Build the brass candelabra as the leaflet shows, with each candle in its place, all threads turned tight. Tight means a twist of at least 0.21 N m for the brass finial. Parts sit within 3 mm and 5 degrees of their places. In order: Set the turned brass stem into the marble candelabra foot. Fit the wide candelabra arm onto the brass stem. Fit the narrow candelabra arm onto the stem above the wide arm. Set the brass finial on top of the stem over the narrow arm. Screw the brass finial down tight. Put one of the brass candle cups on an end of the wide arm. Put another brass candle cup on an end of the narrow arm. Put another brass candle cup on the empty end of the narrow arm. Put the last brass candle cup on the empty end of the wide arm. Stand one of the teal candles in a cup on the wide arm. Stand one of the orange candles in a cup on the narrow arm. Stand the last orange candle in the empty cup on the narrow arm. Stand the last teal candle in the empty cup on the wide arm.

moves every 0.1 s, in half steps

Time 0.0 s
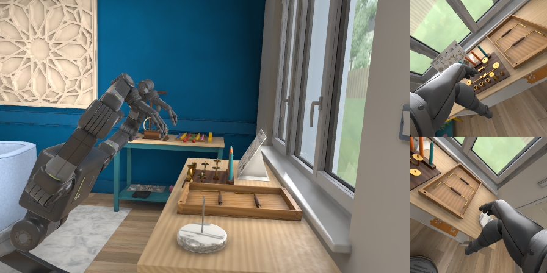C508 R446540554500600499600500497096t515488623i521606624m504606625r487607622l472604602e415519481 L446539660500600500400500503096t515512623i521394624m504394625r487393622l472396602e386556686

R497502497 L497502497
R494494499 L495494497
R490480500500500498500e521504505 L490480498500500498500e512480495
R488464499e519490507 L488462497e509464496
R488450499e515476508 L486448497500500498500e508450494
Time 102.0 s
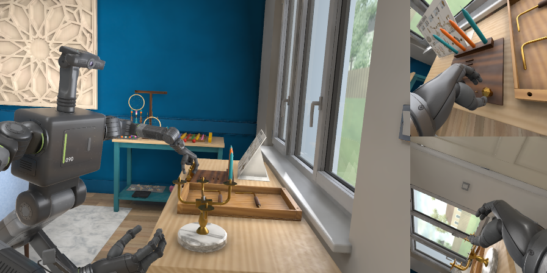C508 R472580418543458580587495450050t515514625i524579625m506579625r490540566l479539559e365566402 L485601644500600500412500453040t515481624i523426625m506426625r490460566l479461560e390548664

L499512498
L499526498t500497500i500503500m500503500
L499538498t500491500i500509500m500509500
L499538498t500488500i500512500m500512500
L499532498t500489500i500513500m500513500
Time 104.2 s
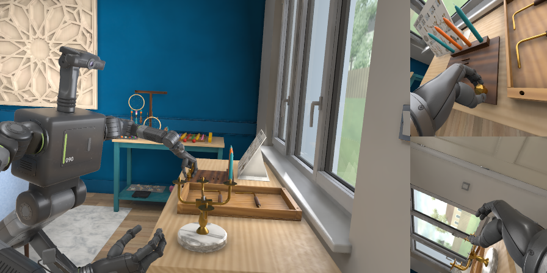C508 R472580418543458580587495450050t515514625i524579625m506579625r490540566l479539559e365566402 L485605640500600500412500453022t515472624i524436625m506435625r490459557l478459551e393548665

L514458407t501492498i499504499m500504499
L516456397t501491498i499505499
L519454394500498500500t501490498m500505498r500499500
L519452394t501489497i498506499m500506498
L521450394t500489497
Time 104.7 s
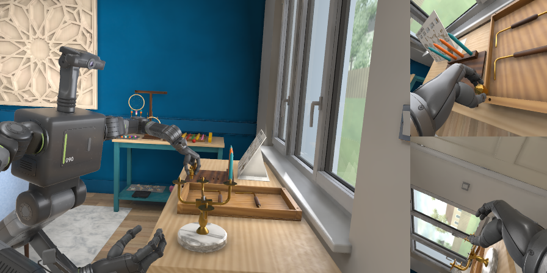C508 R472580418544458580587495450050t515514625i524579625m506579625r490540566l479539559e365566402 L489595618500600500412500452022t516472624i524435625m506434626r490457556l478458551e414544663

L523450396
L523448396i499506498
L523446396
L522446398e604454432
L524446399500498500500
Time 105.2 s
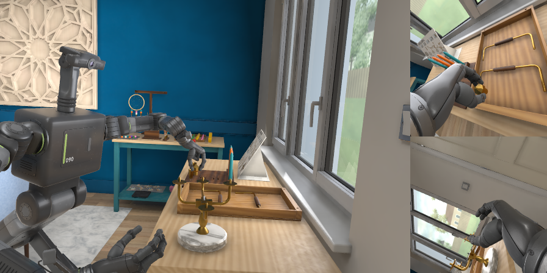C508 R472580418544458580587495450050t515514625i524579625m506579625r490540566l479539559e365566402 L496582589500600500412500452022t515472624i524436625m506435626r490457556l478458551e442535650

L524446401
L523448396
L523450396
L523452396e564458404
L521454396e552458401
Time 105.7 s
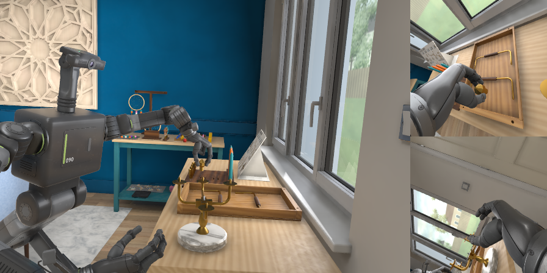C508 R472580418544458580587495450050t515514625i524579625m506579625r490540566l479539559e365566402 L502570564500600500413500451022t515472624i524436625m506435626r490457556l478458551e461524628

L519456394e545460396
L517464393e535456397
L515470393498498500500e526454389
L511474392e520462390
L507486393e517480393
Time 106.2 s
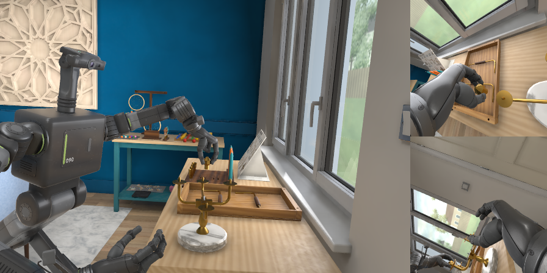C508 R472580418543458580587495450050t515514625i524579625m506579625r490540566l479539559e364566402 L507562536500600500413500450022t515472624i524436625m506435626r490457556l478458551e470514602

L504492396
L501502400
L497512401
L494518404
L493524410t499489497e494512404
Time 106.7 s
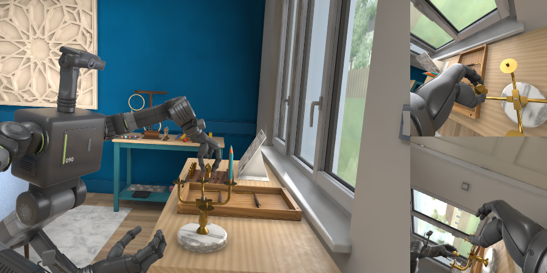C508 R472580417543458580587495450050t515514625i524579625m506579625r490540566l479539559e364566402 L508564510500600500413500450022t515472624i524436625m506435626r490457556l478458551e472514576

L491528424
L490530440500498500500
L491526459
L492520471
L495514485
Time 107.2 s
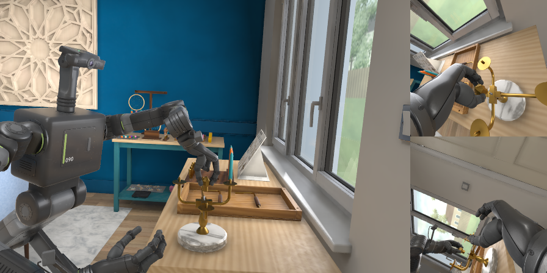C508 R472580417544458580587495450050t515514625i524579625m506579625r490540566l479539559e364566402 L506571496500600500414500450022t514472624i524436625m506434626r490457556l478458551e470518561

L496510493
L498506500
hold
hold
hold
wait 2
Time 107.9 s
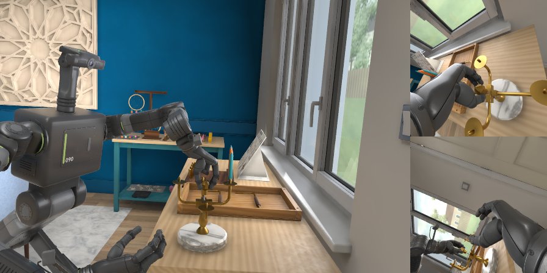C508 R472580417543458580587495450050t515514625i524579625m506579625r490540566l479539559e364566402 L506573494500600500414500450022t514472624i524436625m506434626r490457556l478458551e470519560

L499494506
hold
hold
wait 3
Lt501489498
hold
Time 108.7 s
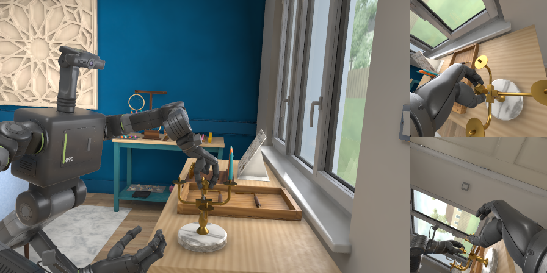C508 R472580417543458580587495450050t515514625i524579625m506579625r490540566l479539559e364566402 L506572495500600500414500450022t514472624i524436625m506435626r490457556l478458551e470519560

hold
L497498503
L498500501502500499500
L496504499505500497500
L496506499
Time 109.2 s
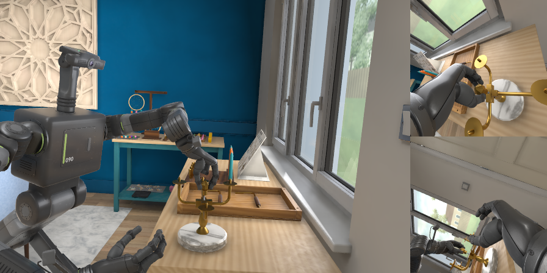C508 R472580417543458580587495450050t515514625i524579625m506579625r490540566l479539559e364566402 L505573494501600502414501450022t514472625i524436625m506435626r490457556l478458551e470519559

L496508499
L498508501
L500510502
L499510504
L499510504
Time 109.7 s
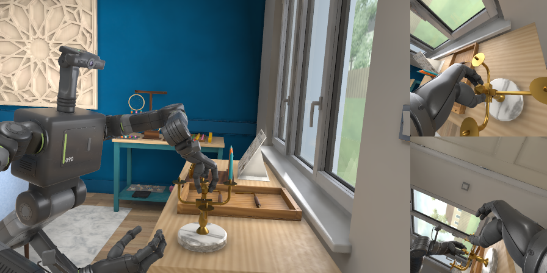C508 R472580417543458580587495450050t515514625i524579625m506579625r490540566l479539559e364566402 L505576494501600502414502450022t514472625i524436625m506435626r490457556l478458551e470521559

L497510503
L499506504
L499496504
hold
hold
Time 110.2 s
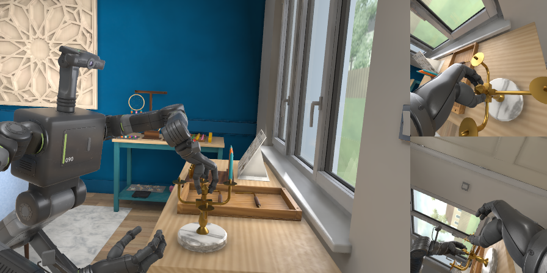C508 R472580417544458580587495450050t515514625i524579625m506579625r490540566l479539559e365566402 L505577494501600502414502450022t515473625i524436625m506435625r490457556l478458551e471522559

hold
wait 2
L499498504498510501500
L499500504495522503500
L499500504496546501500
L499500504498568501500
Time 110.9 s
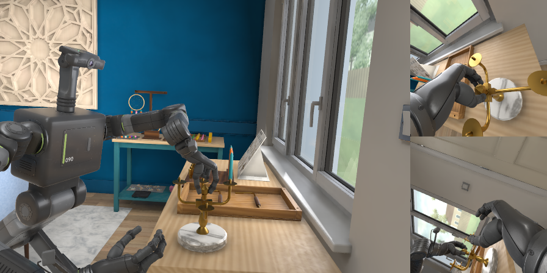C508 R472580417543458580587495450050t515514625i524579625m506579625r490540566l479539559e364566402 L505577494500600500407500464022t515473625i524436625m506435625r490457556l478458551e472521564

L499500504500590500500e516500582
L499500504500604500500
L500498502500488500500
hold
Lt499488496m501502499
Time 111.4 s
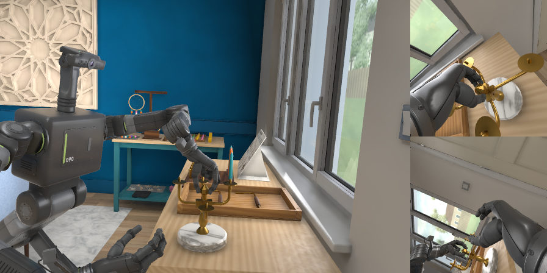C508 R472580418544458580587495450050t515514625i524579625m506579625r490540566l479539559e364566402 L505577494500600501401500488022t513473625i523436625m506436625r490457556l478458551e474522570

hold
Lt504488497i499505499
Lt503490498i499504499m500503499
L500496502498498500500t501496500i500501500m500501500
L500494502498496500500t499500500i500499500m500499500
